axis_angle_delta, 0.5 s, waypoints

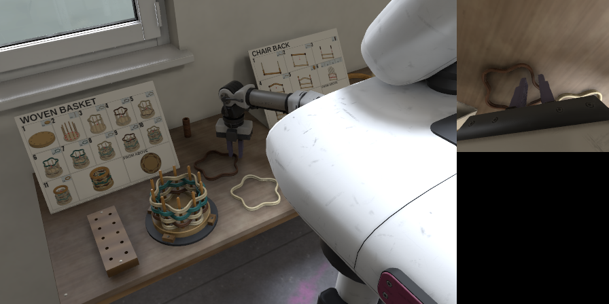R 868 -97 38, -1 -1 -100, -68 -74 1, 23. Base. Camera -59 389 813, 72 -36 -59, -47 -88 -5

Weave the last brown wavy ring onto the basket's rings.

position: 0.1 -0.1 -2.1; rotation: 0.00 -0.11 -0.99 0.5
